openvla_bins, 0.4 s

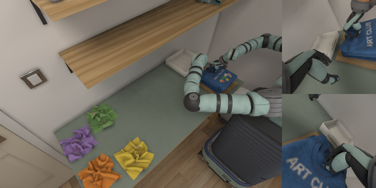R 533 -164 1200, 15 70 70, -68 -44 58, 4, tips 13 33 103, 17 48 104, 3 50 104. L 367 -132 1093, 17 71 68, 4 68 -73, 42, tips 13 -12 105, 18 -67 106, 3 -67 105. Base. Camera 1720, -7 -62 -78

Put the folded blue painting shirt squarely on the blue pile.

128 128 128 132 124 130 25 128 127 129 128 129 129 128 128 129 128 128 128 128 128 128 134 128 128 128 128 128 128 128 128 128 128 128 128
